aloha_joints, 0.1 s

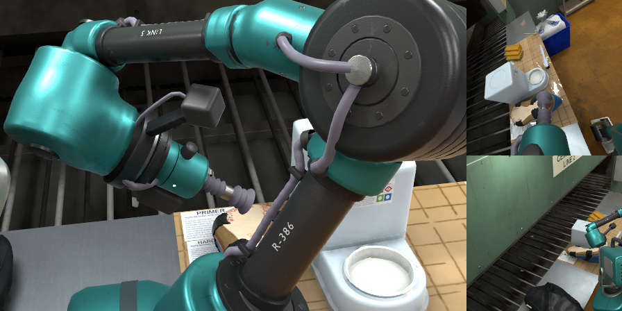R joints 37 146 30 133 -65 112 148, 232 -284 224, -1 -81 -59, -97 14 -18, 40. Torso joints 316. Camera -242 -205 609, 81 -11 -57, -15 -99 -1
[0.650, 2.550, 0.524, 2.322, -1.126, 1.960, 2.581, 1.00, 0.316]

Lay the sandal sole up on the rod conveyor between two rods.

[0.650, 2.550, 0.524, 2.322, -1.126, 1.960, 2.581, 1.00, 0.316]
